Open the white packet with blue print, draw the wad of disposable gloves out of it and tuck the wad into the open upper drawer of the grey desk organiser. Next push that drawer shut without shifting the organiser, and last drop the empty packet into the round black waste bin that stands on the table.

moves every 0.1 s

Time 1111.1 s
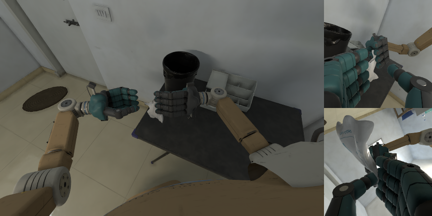C554 R499627353401501489509450414000t500486679i543506685m514506685r486506685l457506685e587614280 L466625348599501510510462408044t500537681i543467683m514467683r486467683l457467683e422607262

hold
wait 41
R497498498 L495496497505500505500t500505499i500495500m500495500r500495500l500495500
R494498497 L491494496510500511500t500511499i500489500m500489500r500489500l500489500
R492498496 L490493495512501513500t500516500i500485500m500485500r500485500l500485500
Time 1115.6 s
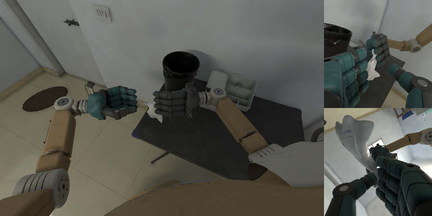C554 R498627352401501489509450414000t500486679i543506685m514506685r486506685l457506685e586614280 L464624347599508511513470405052t500540680i543462683m514462683r486462683l457462683e421608260

R493498496 L491492496511502513500t500519500i500482500m500482500r500482500l500482500
R494498496 L491493497510501513500t500516500i500486500m500486500r500486500l500486500
R494498496 L492493497510501514500
R493498496 L494493497509501514500
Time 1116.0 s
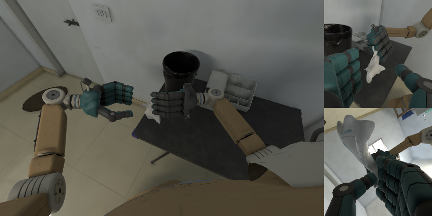C554 R495627351401501489509450414000t500486679i543506685m514506685r486506685l457506685e584615279 L461622346596527512515488402086t500556681i543445684m514445684r486445684l457445684e419608258

R493498496 L496493498507501514500
R493498496 L498494499505501514500t500507500i500494500m500494500r500494500l500494500
R494498496 L500494501503501514500t500506500i500495500m500495500r500495500l500495500
R494499497 L503494503500500515500
